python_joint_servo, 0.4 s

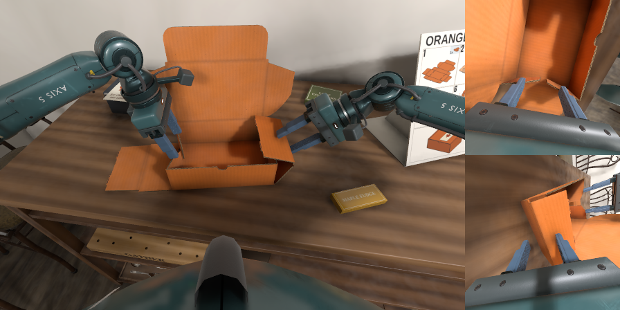R joints 74 56 -84 93 -56 55 -153, 497 -151 69, 7 76 -65, 6 65 76, 52. L joints 74 37 -70 96 -96 89 -32, 492 118 82, 5 -24 -97, -100 -3 -4, 68. Torso joints 333. Base. Head -2 47. Camera 107 -4 441, 68 -2 -73, -3 -100 0
right.servo_j([1.296, 0.970, -1.458, 1.625, -0.978, 0.951, -2.676])
right.gripper.move(0.052)
left.servo_j([1.300, 0.645, -1.218, 1.677, -1.673, 1.551, -0.567])
left.gripper.move(0.068)
torso.move(0.333)
base.move(0.000, 0.000, 0.000)
head.move(-0.034, 0.821)

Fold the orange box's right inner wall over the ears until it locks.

right.servo_j([1.422, 0.809, -1.502, 1.592, -1.084, 1.078, -2.541])
left.servo_j([1.272, 0.646, -1.245, 1.676, -1.695, 1.539, -0.572])
left.gripper.move(0.070)
torso.move(0.332)
